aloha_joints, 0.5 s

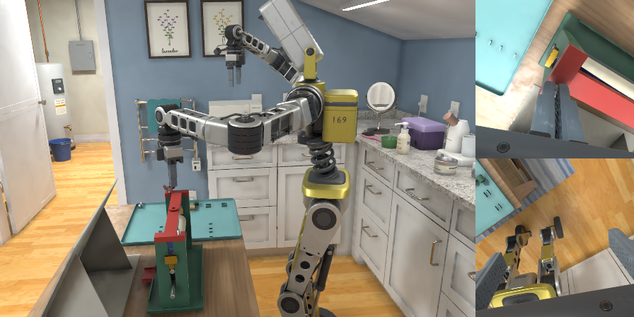R joints 124 50 -87 99 -62 115 -125, 380 -238 482, 0 0 -100, 0 -100 0, 110. L joints 76 72 -72 102 -94 95 67, 417 376 239, 0 0 -100, -61 80 0, 3. Torso joints 470. Base. Camera -62 1388 635, 25 -93 -28, -97 -25 -2
[1.320, 1.257, -1.253, 1.787, -1.633, 1.666, 1.166, 0.03, 2.172, 0.880, -1.518, 1.720, -1.080, 2.004, -2.181, 1.00, 0.470, 0.000, 0.000, 0.000]

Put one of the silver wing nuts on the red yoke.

[1.313, 1.263, -1.250, 1.789, -1.634, 1.662, 0.951, 0.00, 2.172, 0.879, -1.518, 1.718, -1.080, 2.005, -2.182, 1.00, 0.470, 0.000, 0.000, 0.000]
